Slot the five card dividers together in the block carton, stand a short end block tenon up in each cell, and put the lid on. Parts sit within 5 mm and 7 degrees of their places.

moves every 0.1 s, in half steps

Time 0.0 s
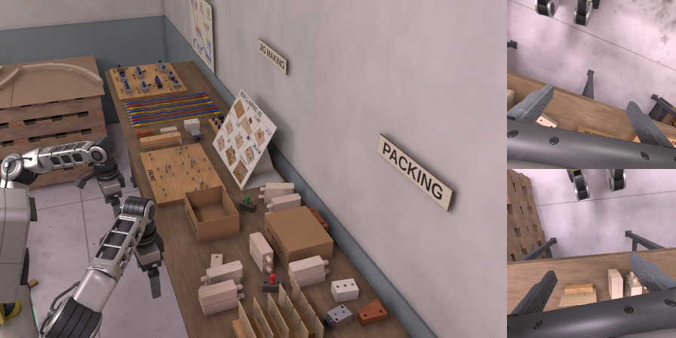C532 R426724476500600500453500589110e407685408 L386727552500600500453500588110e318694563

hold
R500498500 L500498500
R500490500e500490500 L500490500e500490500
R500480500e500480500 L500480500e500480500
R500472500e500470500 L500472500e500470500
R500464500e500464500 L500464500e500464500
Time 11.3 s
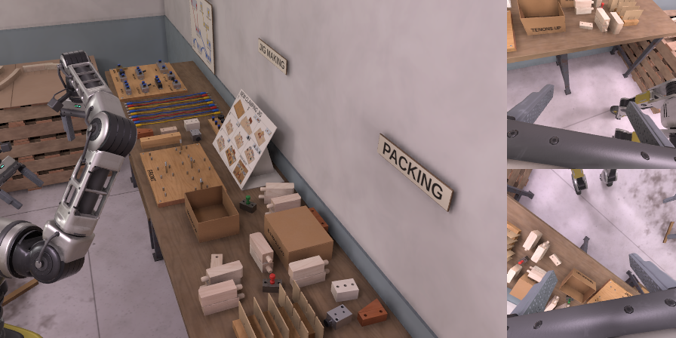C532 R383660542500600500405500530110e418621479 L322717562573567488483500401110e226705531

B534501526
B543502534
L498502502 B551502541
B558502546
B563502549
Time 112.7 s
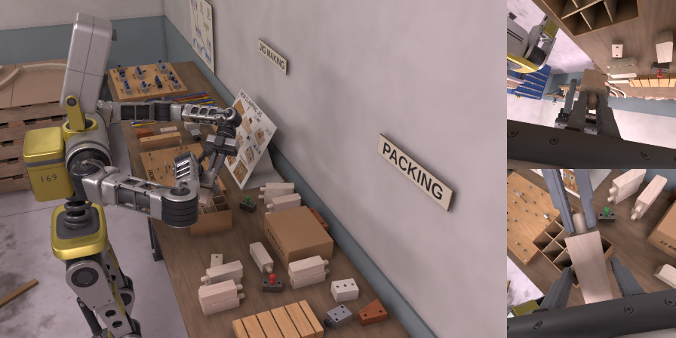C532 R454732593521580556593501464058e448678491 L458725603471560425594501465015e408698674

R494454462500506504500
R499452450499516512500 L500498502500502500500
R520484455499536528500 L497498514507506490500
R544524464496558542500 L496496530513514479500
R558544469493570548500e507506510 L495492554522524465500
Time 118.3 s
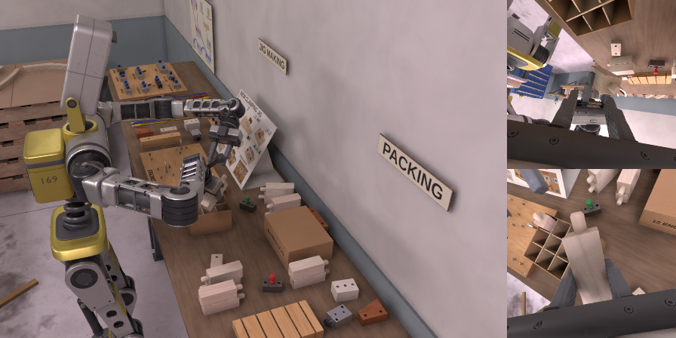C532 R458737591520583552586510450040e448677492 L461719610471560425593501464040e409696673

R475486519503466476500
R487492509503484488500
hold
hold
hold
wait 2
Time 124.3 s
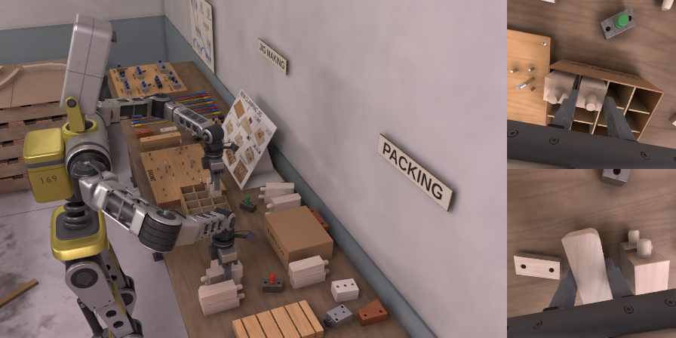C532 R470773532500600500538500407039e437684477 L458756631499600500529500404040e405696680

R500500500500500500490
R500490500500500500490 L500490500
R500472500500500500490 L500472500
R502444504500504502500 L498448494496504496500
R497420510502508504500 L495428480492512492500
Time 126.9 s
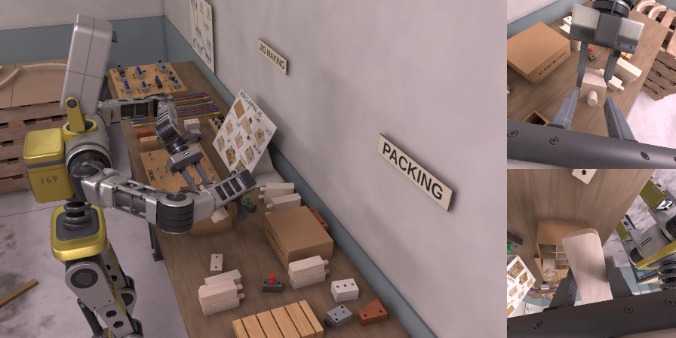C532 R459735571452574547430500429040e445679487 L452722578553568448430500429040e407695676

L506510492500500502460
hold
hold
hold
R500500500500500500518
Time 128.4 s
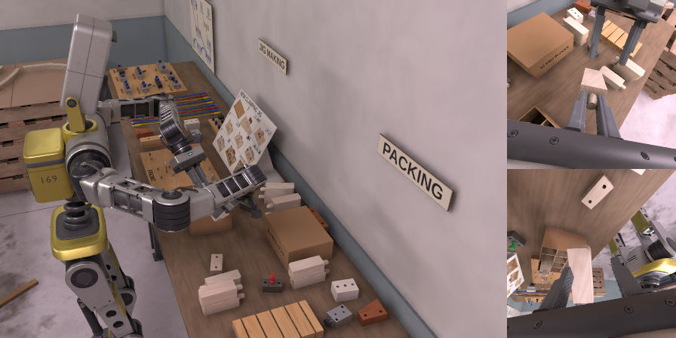C532 R468732558455582537447509415058e444676485 L454724581549573452435494424015e408694676

R518576435492434460500 L515492565504462546500
R516582433492428464500 L518488581507452554500
R518580433490426467500 L519486591511444559500
R518574435487430473500 L517486593515438557500
R517566441487434477500 L517484595519434553500
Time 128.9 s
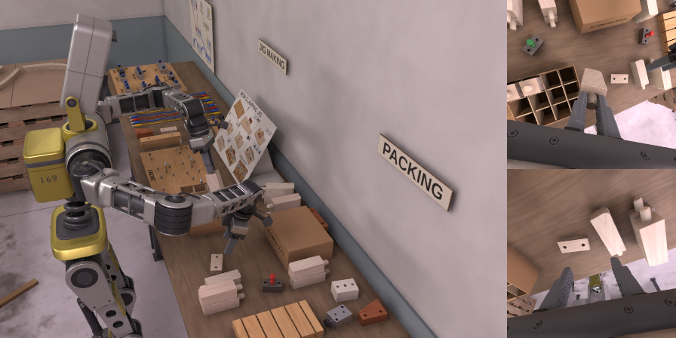C532 R473753540469595503513507401058e445679486 L458720604522595479488481403015e409685676

R513554453489446483500 L517492591524436545500
R508538466492462492500 L516506583526440539500
R505522480494478496500 L513524563523454527500
R502510492496490498500 L506538532511476513500
L501534512504492504500
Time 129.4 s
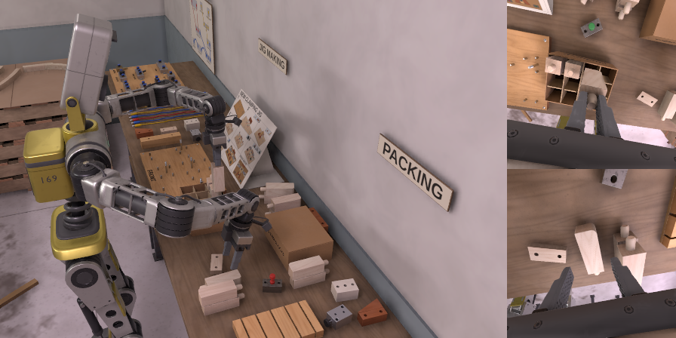C532 R474760533476597490538500408058e445682486 L461725620500600500530500405015e412680672

L500518504
R500498500
hold
hold
hold
R496520498e500502502 L502516498
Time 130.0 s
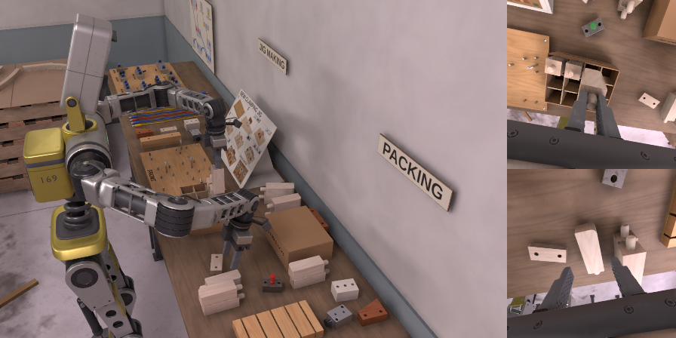C532 R474760533476597490538500408058e445681486 L461727620500600500530500405015e412681672

R490542495e500510502 L504538496500502502500
R482564495502502500500e500518500 L502562498
R480574493 L500576500e496530504
R480570493 L500580500
R484558495 L500576500
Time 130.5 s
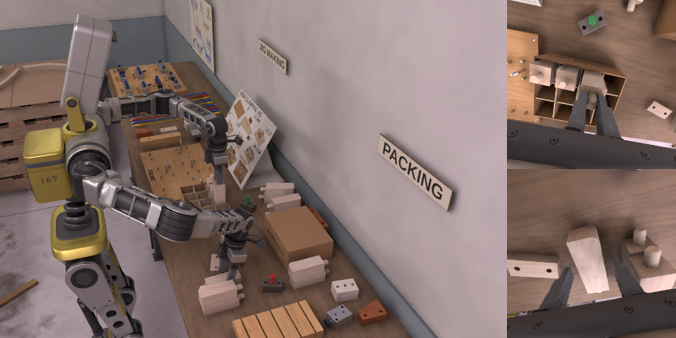C532 R470777532476597491537501407058e446686487 L462745620499600500529500404015e412688671

R488542495 L498566502
R494526498 L498548502
L500534500
R498504500500502500460 L500526500500500500525
R500500498500502500460 L500514500
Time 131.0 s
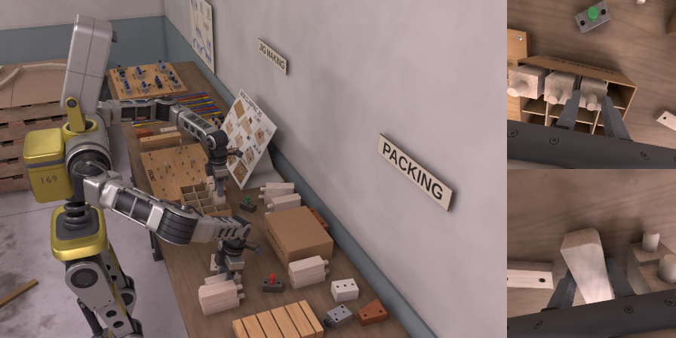C532 R468782531476597491537500407039e446689488 L462756620499600500529500404040e411695671

R500500498500500500460
R500500500500500500490
R500496502500500500490 L500498500
R500480500500500500490 L500482500
R500456500 L498460498498502500500
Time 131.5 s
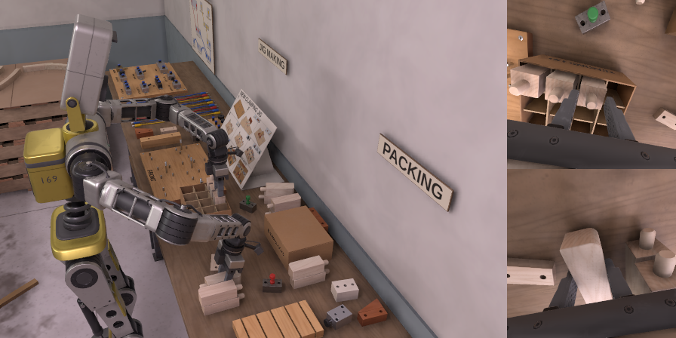C532 R468780531476597491536500407040e445688487 L462754620499600500529500404040e411694671

R500428500 L494436494494510496500
R500406504502502500500 L489422485491522489500
R493396526508518506500 L476424471483540477500
R481400551513536515500 L464434454476558467500
R474422579519552523500 L463440450476566461500
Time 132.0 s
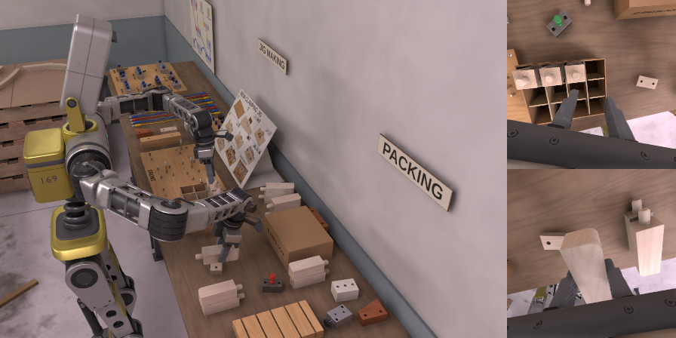C532 R466755539469595503518509402040e442681482 L456735612515597482492483402040e406688679

R469444596520564531500 L463442450478566457500
R466454602520568541500e509502513 L461442450482564453500
R466454604520568545500e509506513 L461440450487562449500
R466454606517566549500e509510513 L462442454489554449500
R468454602517560553500e509512513 L466450458493546452500
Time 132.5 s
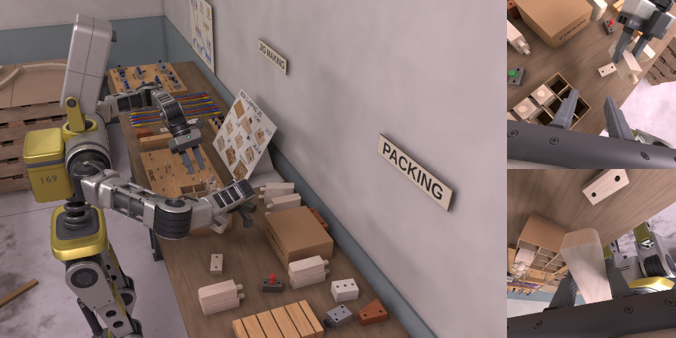C532 R457742567449574544453519414040e444682485 L445719599539580455435490425040e397689689

R473452597515554555500e509516515 L476462469496534462500
R475458585511546553500 L485474479497522474500
R481468565508532542500 L493488490499510488500
R488478543504520530500
R495490522503510516500 L500500500
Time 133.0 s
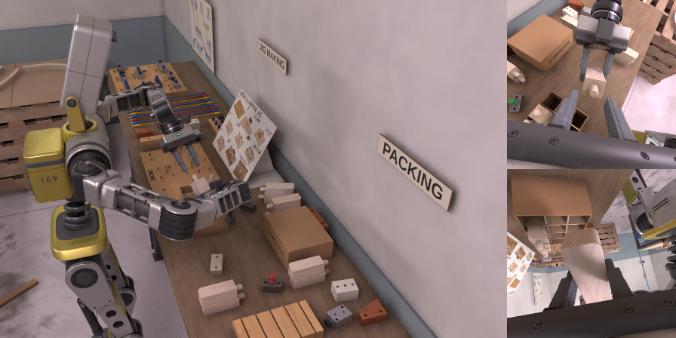C532 R451733584443549566424500435040e446686489 L442714595545572448424501435040e395689691

R500498506502504504500
R500500500
hold
L500502500
L506510492
L511520487
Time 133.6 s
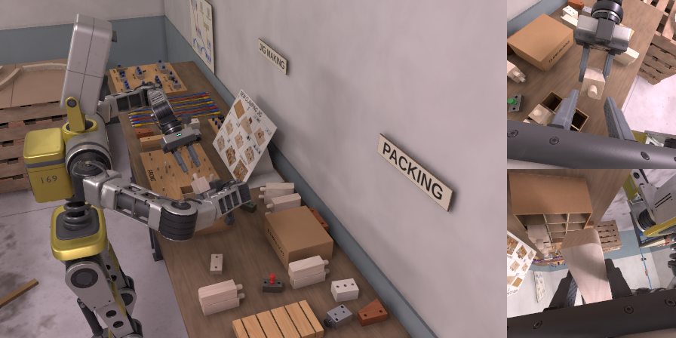C532 R451733585443548567424500435040e446686489 L443715595545572448424501435040e395690690

L513526483500500502500
L515526483
L513520485
L509514488498500500460
L502508494
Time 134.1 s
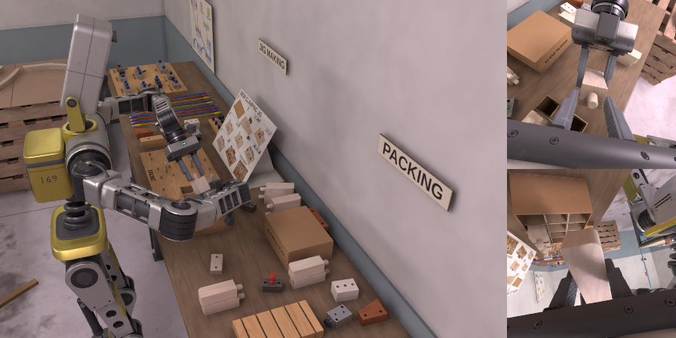C532 R451733584443548567424500435040e446686489 L446721591544573447424499435026e399693687

hold
hold
R500500500500500500518
hold
hold
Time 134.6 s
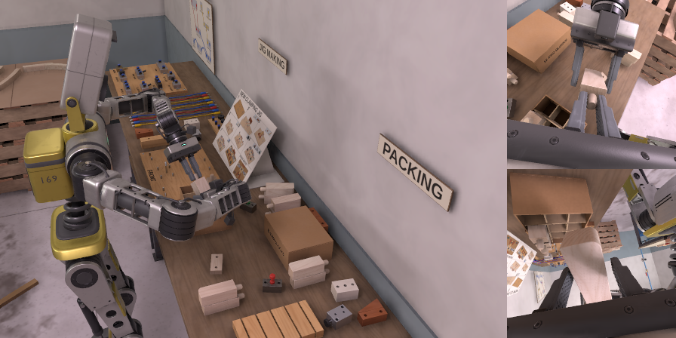C532 R451733585443548567424500435058e446686489 L446722590544573447424499435015e399694687

hold
R502498498
R511490487
R526480471
R545474452502500492500
R561476439503498480500 L500498502500500502500
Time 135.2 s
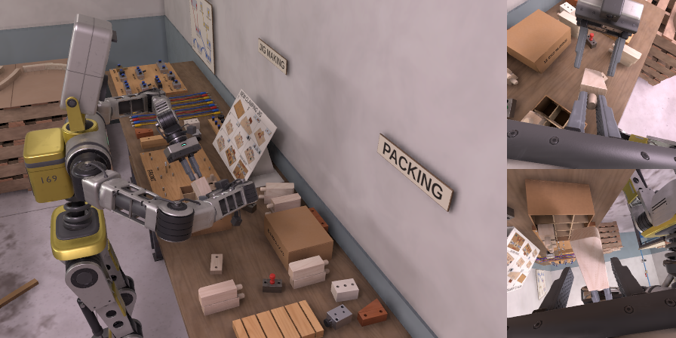C532 R459729577445550567424504435058e445685486 L446721590544573447424499435015e399694687

R580504436500492456500 L499498518501492512500
R591532441500488432500 L498498538503480524500
R595546445498482422500 L496496566504464538500
R595548445494478420500 L495494588507452548500
R597548443488476421500 L495492602511440553500e485458517
